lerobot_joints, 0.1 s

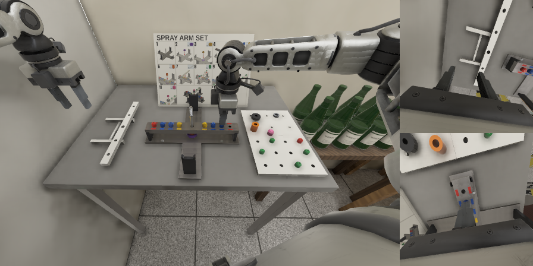R joints 99 50 -105 101 -85 81 -20, 452 -233 73, 0 0 -100, -94 35 0, 0. L joints 100 20 -101 47 103 -91 6, 599 195 148, 0 0 -100, -35 -94 0, 52. Torso joints 459. Base. Head -20 46. Camera 115 -27 418, 65 -24 -72, -34 -94 0
{"right_j1.pos": 99.3, "right_j2.pos": 50.0, "right_j3.pos": -105.4, "right_j4.pos": 101.1, "right_j5.pos": -85.5, "right_j6.pos": 80.8, "right_j7.pos": -19.6, "right_grip.pos": 0, "left_j1.pos": 100.5, "left_j2.pos": 19.7, "left_j3.pos": -101.3, "left_j4.pos": 46.6, "left_j5.pos": 102.5, "left_j6.pos": -91.5, "left_j7.pos": 5.7, "left_grip.pos": 47, "t1.pos": 458.7, "forward.pos": 0.0, "left.pos": 0.0, "turn_left.pos": 0.0, "pan.pos": -20.0, "tilt.pos": 46.4}

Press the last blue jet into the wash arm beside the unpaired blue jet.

{"right_j1.pos": 101.2, "right_j2.pos": 51.8, "right_j3.pos": -104.4, "right_j4.pos": 102.2, "right_j5.pos": -84.2, "right_j6.pos": 83.2, "right_j7.pos": -20.2, "right_grip.pos": 25, "left_j1.pos": 100.5, "left_j2.pos": 19.7, "left_j3.pos": -101.3, "left_j4.pos": 46.8, "left_j5.pos": 102.5, "left_j6.pos": -91.4, "left_j7.pos": 5.8, "left_grip.pos": 47, "t1.pos": 458.7, "forward.pos": 0.0, "left.pos": 0.0, "turn_left.pos": 0.0, "pan.pos": -20.0, "tilt.pos": 46.4}
